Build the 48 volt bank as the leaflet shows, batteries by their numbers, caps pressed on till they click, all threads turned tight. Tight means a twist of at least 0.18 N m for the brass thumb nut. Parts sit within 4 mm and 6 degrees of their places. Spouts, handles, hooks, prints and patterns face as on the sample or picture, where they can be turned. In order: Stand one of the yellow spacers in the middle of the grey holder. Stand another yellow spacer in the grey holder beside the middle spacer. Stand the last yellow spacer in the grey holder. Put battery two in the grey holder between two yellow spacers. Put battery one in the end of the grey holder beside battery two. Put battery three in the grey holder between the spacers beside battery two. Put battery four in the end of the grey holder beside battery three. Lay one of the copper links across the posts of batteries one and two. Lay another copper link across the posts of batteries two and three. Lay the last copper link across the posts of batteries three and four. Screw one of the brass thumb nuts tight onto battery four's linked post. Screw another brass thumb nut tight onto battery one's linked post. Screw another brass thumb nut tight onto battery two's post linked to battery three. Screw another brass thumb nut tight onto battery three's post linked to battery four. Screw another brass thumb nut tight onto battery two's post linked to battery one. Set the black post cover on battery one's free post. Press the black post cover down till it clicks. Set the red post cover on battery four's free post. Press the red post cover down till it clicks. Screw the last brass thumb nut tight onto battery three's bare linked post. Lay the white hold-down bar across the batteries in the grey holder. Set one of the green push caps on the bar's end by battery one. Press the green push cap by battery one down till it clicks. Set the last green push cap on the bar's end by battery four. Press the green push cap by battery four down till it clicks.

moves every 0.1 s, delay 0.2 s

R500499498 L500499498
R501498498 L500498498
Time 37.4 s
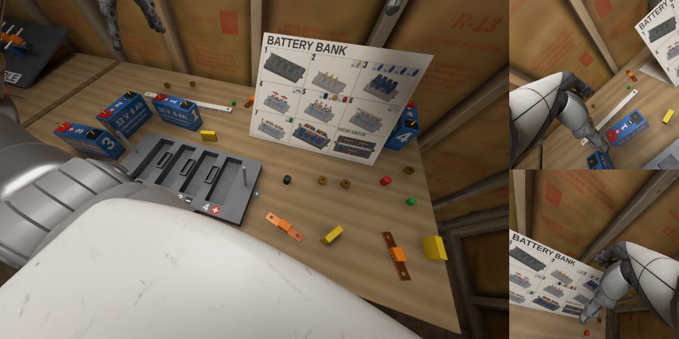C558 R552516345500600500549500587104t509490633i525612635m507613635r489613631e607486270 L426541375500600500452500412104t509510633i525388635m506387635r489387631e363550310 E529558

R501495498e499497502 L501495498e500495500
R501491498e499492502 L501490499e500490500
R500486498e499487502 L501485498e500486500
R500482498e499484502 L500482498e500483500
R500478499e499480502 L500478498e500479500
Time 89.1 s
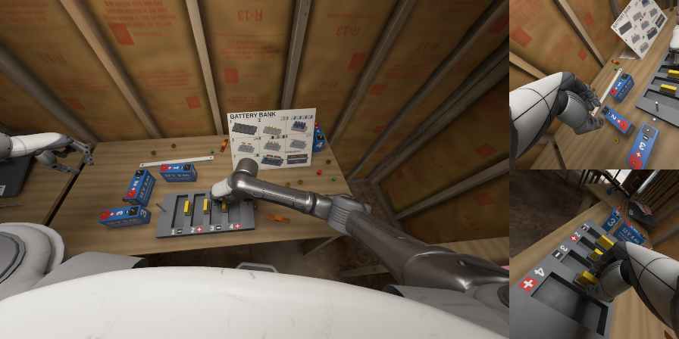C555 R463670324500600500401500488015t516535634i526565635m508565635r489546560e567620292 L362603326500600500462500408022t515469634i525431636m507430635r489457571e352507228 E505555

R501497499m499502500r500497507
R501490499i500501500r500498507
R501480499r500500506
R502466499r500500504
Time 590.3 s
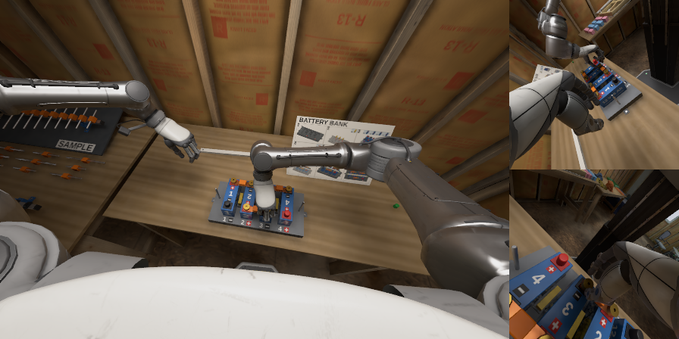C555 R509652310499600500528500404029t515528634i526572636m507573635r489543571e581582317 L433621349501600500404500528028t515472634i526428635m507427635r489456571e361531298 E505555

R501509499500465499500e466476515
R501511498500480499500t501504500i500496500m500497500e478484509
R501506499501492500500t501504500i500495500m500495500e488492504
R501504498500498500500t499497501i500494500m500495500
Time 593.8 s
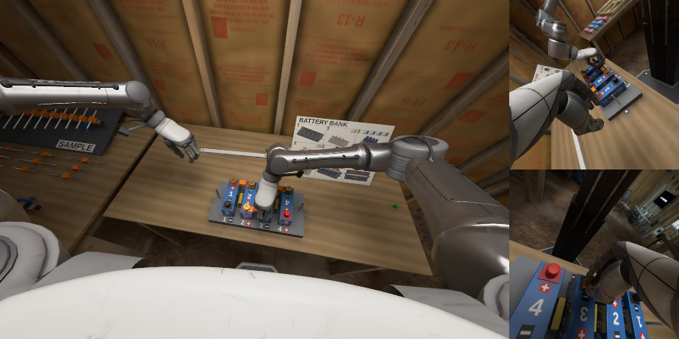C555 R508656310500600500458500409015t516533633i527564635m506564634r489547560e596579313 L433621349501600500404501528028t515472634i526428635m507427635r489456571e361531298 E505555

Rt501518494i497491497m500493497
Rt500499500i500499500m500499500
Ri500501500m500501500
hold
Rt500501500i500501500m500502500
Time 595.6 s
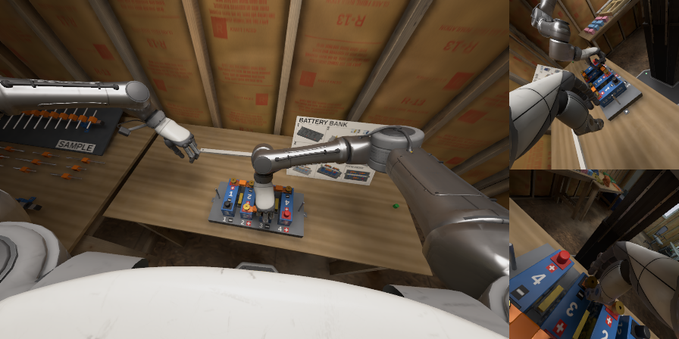C555 R509656309499600500520500402029t515528634i526572635m506573636r489543571e580576320 L433621349501600500404501528028t515472634i526428635m507427635r489456571e361531298 E505555

R501499499501461499500
R501498499501470500500e476491507
R500498498500481500500t500503500i500497500m500496500
R499499498500491500500t500499500i500495500m500495500
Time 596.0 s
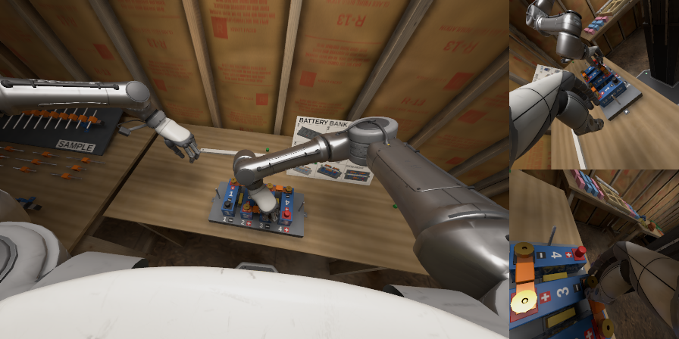C555 R509656310500600500565500424027t515530634i526572635m506573636r489543571e570574323 L433621349501600500404501528028t515472634i526428635m507427635r489456571e361531298 E505555

Rt500499500m500495500
Ri500495500m500495500
Ri500495500m500499500
R499500496i500495500
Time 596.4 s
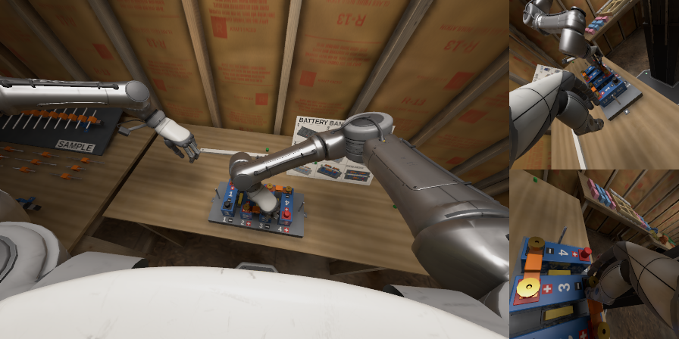C555 R509656310500600500573500432022t515530634i526568635m506569636r489543571e567572324 L433621349501600500404501529028t515472634i526428635m507427635r489456571e361531298 E505555

hold
Rt501513497i498494498m500492497r500500499
R498500496500511500500t503526491i497489495m500486494r500500497
R498500496500532501500t504536485i496483492m499481491
R499499497500548501500t504534486m499483492r500500497
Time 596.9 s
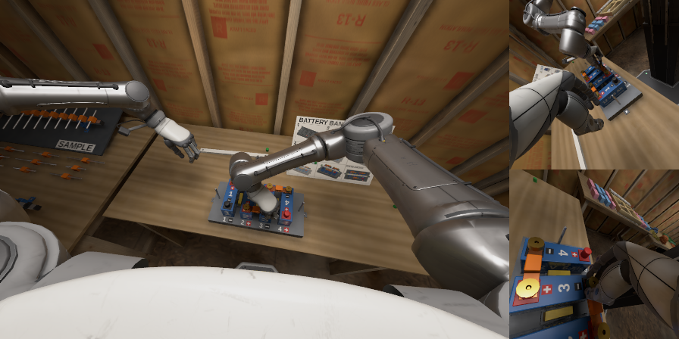C555 R509656310500600500573500432020t515530634i526564636m506568636r489543571e567572324 L433621349501600500404501528028t515472634i526428635m507427635r489456571e361531298 E505555

R500499497500555501500t503533486i496481492m499483492r500500497
R499499497500556501500t503533486r500500497e545510484
R498499498500556501500t503533486i497483493r500500497
R497498499500544501500t503533486i497485494m500482492r500501497
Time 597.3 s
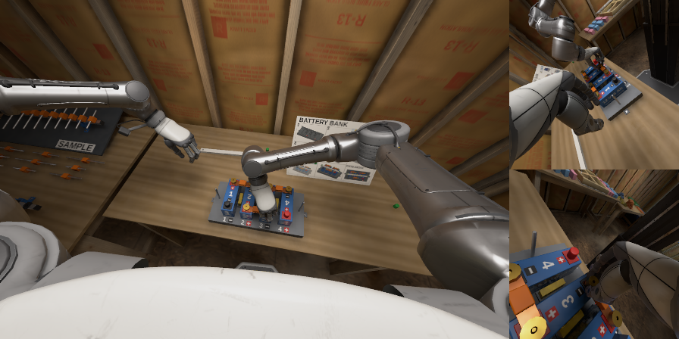C555 R509656310501600500524500403016t516533633i526564635m506566635r489543567e579576320 L433621349501600500404501528028t515472634i526428635m507427635r489456571e361531298 E505555

R497498500500523501500t503533486i498487495r500501497
R496498500500508501500t503533486m499481491r500501497
Rt503534486
R497499500t503534486r500501498
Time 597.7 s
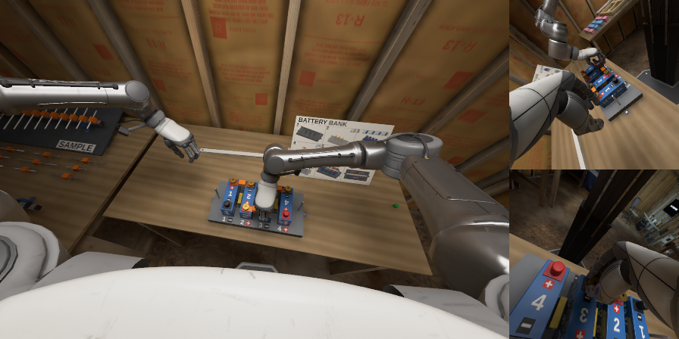C555 R509656310501600500466500406015t516533633i526560634m509567635r489544563e593579314 L432621349500600500404500528028t515472634i526428635m507427635r489456571e360531299 E505555

Rt503534486i496489496
Rt503534485i496489495m497480490r500502499
Rt503534485
Rt503534486
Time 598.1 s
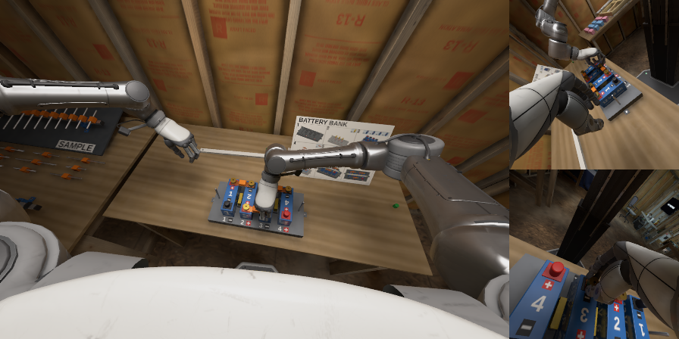C555 R509656309501600500466500406015t516533634i526560634m509567635r489545561e593579314 L433621349500600500404500528028t515472634i526428635m507427635r489456571e361531298 E505555

R497499500501513501500t503534486
R497499500501535501500t503534485
R497498500500539501500t503534485e531506480
R498498501500523501500t503534485
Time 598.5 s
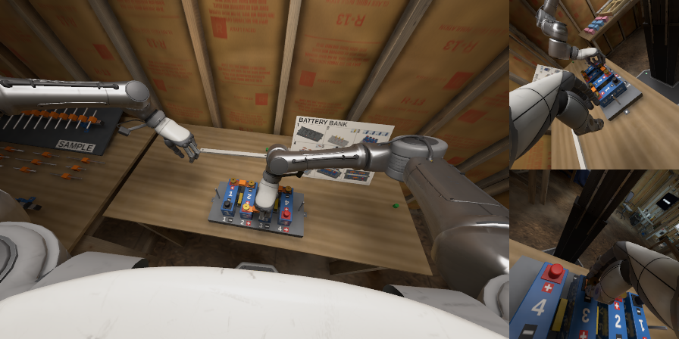C555 R509656309501600500447500415015t516533634i525560634m509567635r489547560e599580310 L433621349501600500404501528028t515472634i526428635m507427635r489456571e361531298 E505555

Rt503534485i498490496m497479490
Rt503532487i499492497
Rt503531487
Rt503531486i499493497m497478489
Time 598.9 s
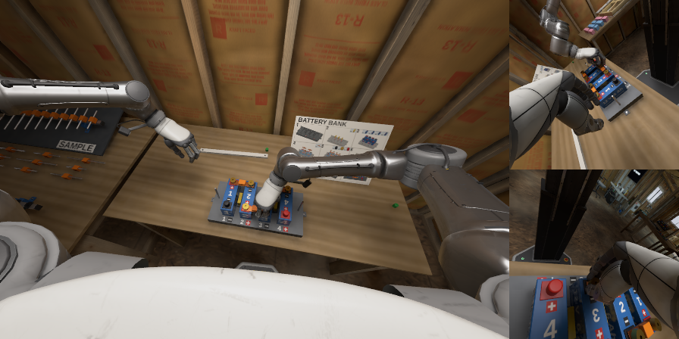C555 R509656309500600499432500427012t516535633i524558633m509567636r489547560e603581308 L432621349500600500404500528028t515472634i526428635m507427635r489456571e360532299 E505555

Rt503531486
Rt503531486
Rt502531486i499494497
Rt501516495i499497499m498488496
Rt500500501i500501500m500499500
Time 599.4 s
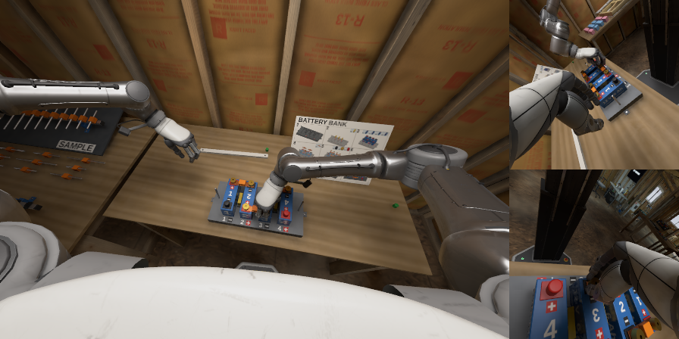C555 R509656309500600499432500427012t516535633i525557633m508568636r489547560e603581308 L433621349500600500404500528028t515472634i526428635m507427635r489456571e360532299 E505555

Rt500499500m501500500
Ri500501500m500500499
Rt500500499m500500499
Ri499500499m499500499
Rt500498499i499504499m500504499
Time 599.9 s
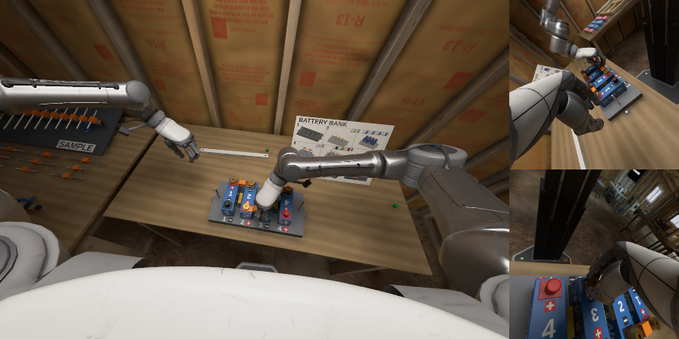C555 R509656310500600499432500427018t515531634i526560634m509570636r489547560e604581308 L433621349500600500404500528028t515472634i526428635m507427635r489456571e361532299 E505555

Rt500497500i500510501m499505500r500498505
Rt499497500i500512501m499503500
Rt500498501i499510501m499500500r500499506
R500494499t500500501i500503501r500499506
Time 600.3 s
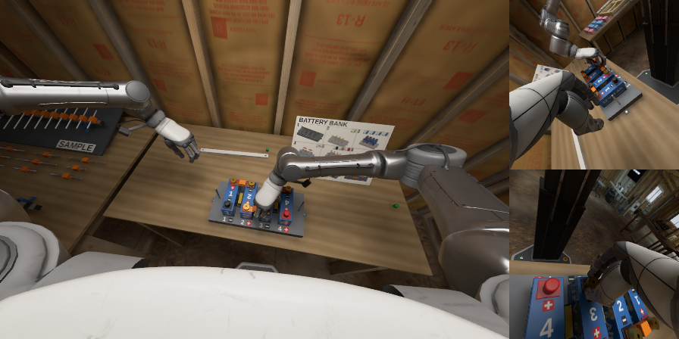C555 R509656310500600500431500427027t515529633i526568634m508574635r489545563e604581308 L433621349501600500404500528028t515472634i526428635m507427635r489456571e361531299 E505555

R501485498t500501501r500499505
R501478499i500497500m499499500r500499504
R501476499
R501481498i500499500
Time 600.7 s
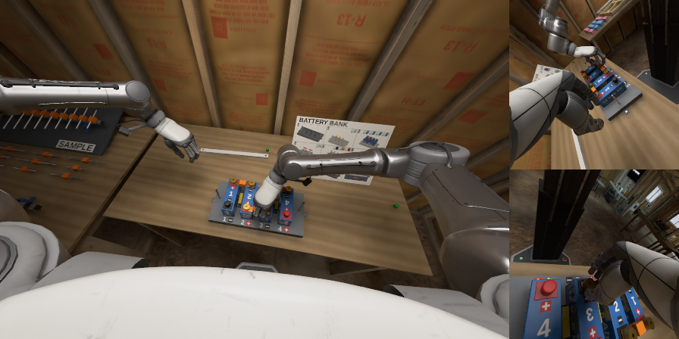C555 R508651310500600500431500427029t515528634i526573636m507573635r489544570e605578308 L433621349501600500404501528028t515472634i526428635m507427635r489456571e361531298 E505555

R501490499
hold
hold
hold
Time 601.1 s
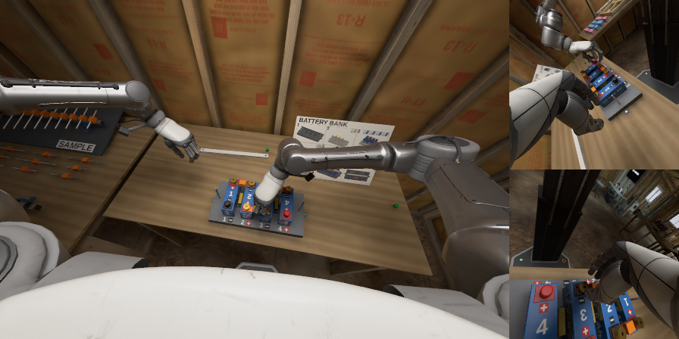C555 R509646310500600500431500427029t515528634i526573636m507573635r489544571e605575309 L433621349501600500404501528028t515472634i526428635m507427635r489456571e361531298 E505555

B500500495
B500501482
B500501464
B499501448
B499501440
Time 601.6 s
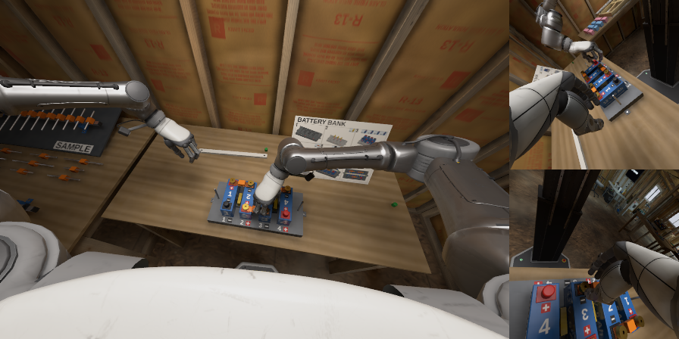C555 R509646310500600500431500427029t515528634i526572636m507573635r489544571e608576307 L433621349501600500404501528028t515472634i526428635m507427635r489456571e363531301 E505555

B499502439
B500502445
B500501458
B500501476
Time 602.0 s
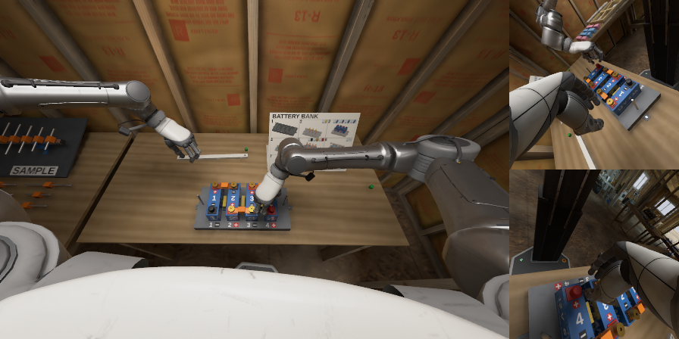C555 R508646310500600500431500427029t515528634i526572636m507573635r489544571e606575307 L433621349500600500404500529028t515472634i526428635m507427635r489456571e362531301 E505555

hold
hold
hold
hold
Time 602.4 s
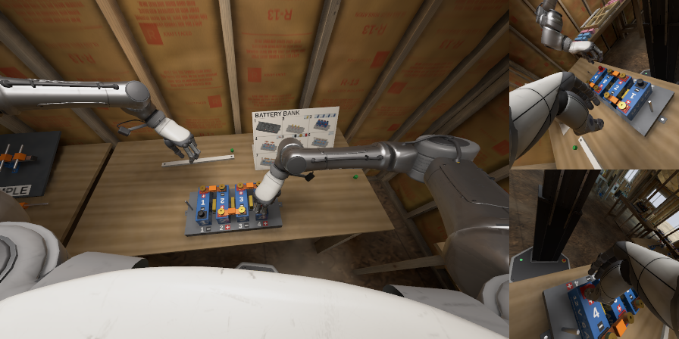C555 R508646310500600500431500427029t515528634i526572636m507573635r489544571e605576309 L433621349500600500404500528028t515472634i526428635m507427635r489456571e361531298 E505555

hold
hold
hold
R500499498
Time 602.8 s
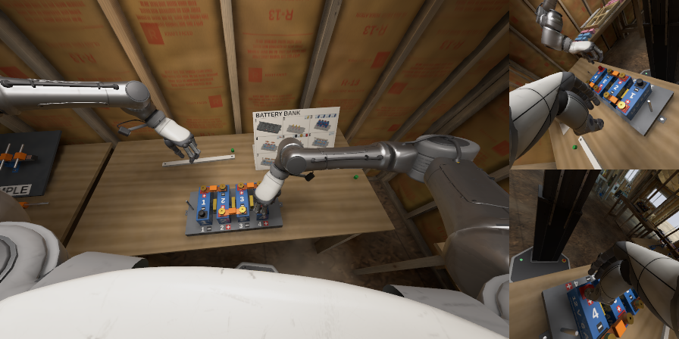C555 R509646310500600500431500427029t515528634i526572636m507573635r489544571e605575309 L433621349501600500404501528028t515472634i526428635m507427635r489456571e361531298 E505555

hold
hold
R510499501500502500500 L501501501500497500500t500502500i500498500m500498500
R520498505500505500500 L500505504500493501500t499504500i500496500m500496500
